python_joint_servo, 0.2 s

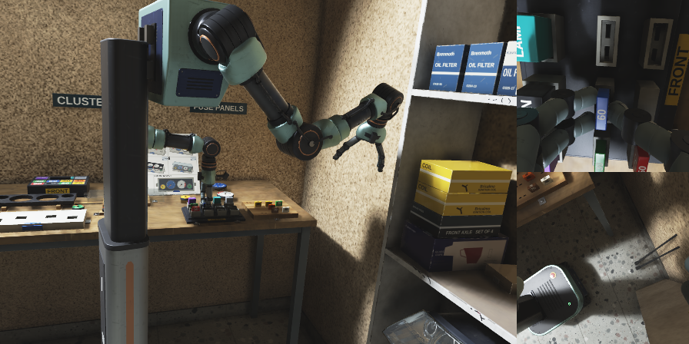R joints 38 -1 80 26 -109 43, 608 -131 317, 9 42 -90, 85 -50 -15, 126, tips 0 -75 146, 12 74 147, -12 74 147. L joints -28 17 111 12 -81 87, 263 318 53, 1 5 -100, -17 -98 -5, 6, tips 0 11 143, 12 -12 146, -12 -12 146. Torso joints 945. Base. Camera -286 -1057 561, 48 85 -24, 88 -47 7
right.servo_j([0.662, -0.016, 1.389, 0.452, -1.909, 0.753])
right.gripper.move(0.126)
right.move_thumb(0.000, -0.075, 0.146)
right.move_index(0.012, 0.074, 0.147)
right.move_middle(-0.012, 0.074, 0.147)
left.servo_j([-0.494, 0.295, 1.937, 0.209, -1.420, 1.510])
left.gripper.move(0.006)
left.move_thumb(0.000, 0.011, 0.143)
left.move_index(0.012, -0.012, 0.146)
left.move_middle(-0.012, -0.012, 0.146)
torso.move(0.945)
base.move(0.000, 0.000, 0.000)

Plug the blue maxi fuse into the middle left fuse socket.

right.servo_j([0.661, -0.017, 1.391, 0.452, -1.910, 0.753])
left.servo_j([-0.496, 0.301, 1.941, 0.215, -1.424, 1.513])
left.gripper.move(0.007)
left.move_thumb(0.000, 0.012, 0.143)
